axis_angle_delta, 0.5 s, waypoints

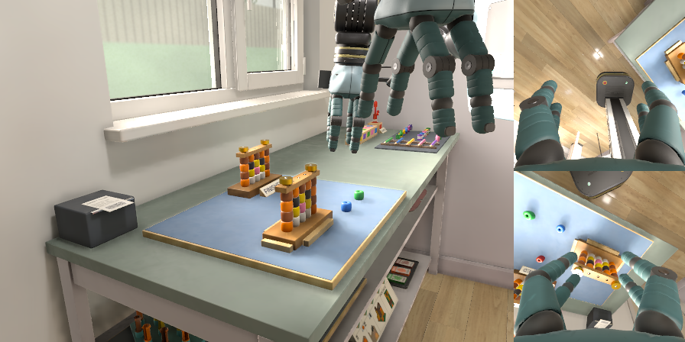R 372 -133 199, 8 -3 -100, 35 94 0, 59, tips 19 -38 131, 19 38 131, -19 38 131, -19 -38 131. L 446 185 289, 0 0 -100, 0 -100 0, 112, tips 19 66 131, 19 -66 131, -19 -66 131, -19 66 131. Base. Camera 684 526 337, -21 -94 -26, -97 23 -4

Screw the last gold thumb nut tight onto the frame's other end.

done
